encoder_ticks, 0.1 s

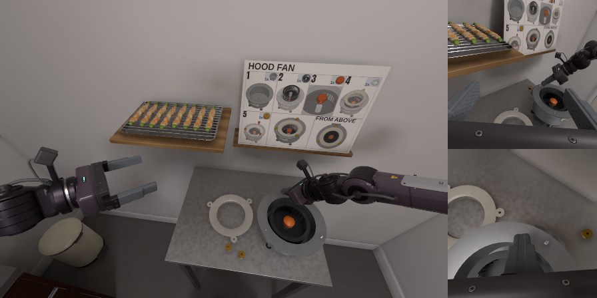R joints 107 66 -140 113 -20 -10 -87, 506 -233 188, 47 32 -82, 57 -82 1, 0. L joints -19 34 45 141 -71 18 -111, 394 196 446, 56 -80 -22, -79 -60 14, 110. Torso joints 921. Base. Head 0 44. Camera 138 2 775, 72 0 -70, 0 -100 0
3263,2795,453,3338,1820,1931,1053,0,1829,2439,2561,3650,1236,2252,790,110,921,0,0,2048,2051,2549

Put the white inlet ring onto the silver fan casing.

3263,2795,453,3338,1820,1930,1054,0,1829,2438,2562,3650,1236,2253,790,110,921,0,0,2048,2051,2549
